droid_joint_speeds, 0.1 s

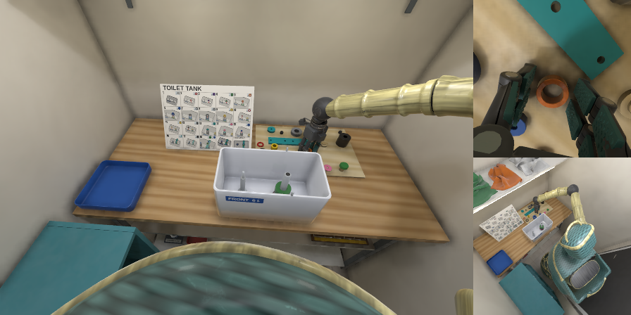R joints 107 25 45 87 111 55 10, 828 -143 29, 0 -1 -100, 63 -77 1, 51. Torso joints 678. Base. Camera 126 20 704, 63 17 -75, 26 -97 0

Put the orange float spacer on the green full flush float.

[-0.01, 0.00, 0.00, -0.01, 0.00, 0.00, -0.01, 0.78, 0.000, 0.000, 0.000, 0.00]
